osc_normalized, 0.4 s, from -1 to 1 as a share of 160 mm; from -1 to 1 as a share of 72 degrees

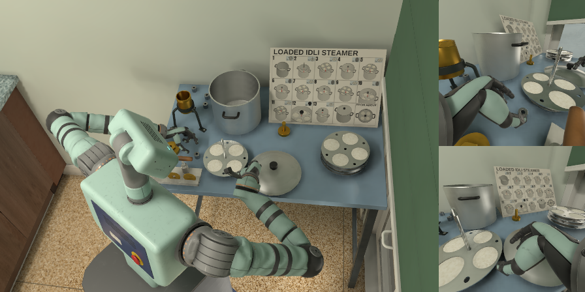R 437 17 75, 11 70 -71, 99 -13 2, 29, tips 13 11 104, 13 67 105, 5 37 63. L 399 256 54, 4 -71 -71, -100 -6 0, 25, tips 13 -14 104, 13 -65 105, 5 -37 62. Base. Camera -213 -672 1412, 39 49 -78, 67 -73 -12

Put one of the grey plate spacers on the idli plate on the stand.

[0.000, -0.002, 0.000, 0.000, 0.000, 0.000, 0.29, 0.000, 0.000, 0.000, 0.000, 0.000, 0.000, 0.000, 0.000, 0.000, 0.004, -0.040, -0.104, 0.000, 0.000, 0.000, 0.38, 0.000, 0.000, 0.000, 0.000, 0.000, 0.000, 0.000, 0.000, 0.000, 0.000, 0.000, 0.000]
